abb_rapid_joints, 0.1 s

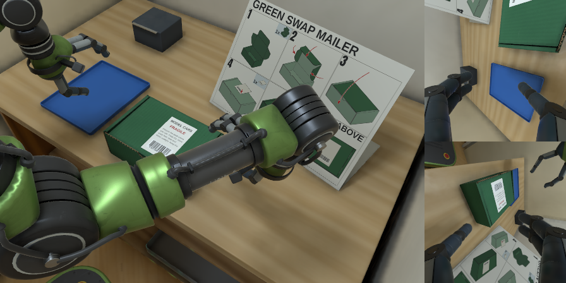R joints 16 8 87 15 -97 -104, 507 -201 169, 3 82 -58, -1 58 82, 80, tips 0 -50 146, 12 48 147, -12 48 147. L joints -19 -19 122 -2 -101 31, 424 157 192, 66 14 -73, -72 -15 -68, 79, tips 0 49 146, 12 -48 147, -12 -48 146. Torso joints 840. Base. Camera 164 -521 724, 45 48 -75, 73 -68 0
T_ROB_R: MoveAbsJ [16.1,8.1,86.6,14.7,-96.8,-103.8], vmax, fine, tool0;
T_ROB_R: g_MoveTo 80.5;
T_ROB_R: Set_thumb [0.0,-49.5,145.7];
T_ROB_R: Set_index [11.5,48.1,146.7];
T_ROB_R: Set_middle [-11.5,48.1,146.6];
T_ROB_L: MoveAbsJ [-19.1,-18.6,121.5,-1.7,-100.5,30.7], vmax, fine, tool0;
T_ROB_L: g_MoveTo 79.4;
T_ROB_L: Set_thumb [0.0,48.7,145.7];
T_ROB_L: Set_index [11.5,-47.7,146.8];
T_ROB_L: Set_middle [-11.5,-47.8,146.4];
Set_torso [840.1];
Set_base [0.0,0.0,0.0];

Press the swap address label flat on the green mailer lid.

Stop;
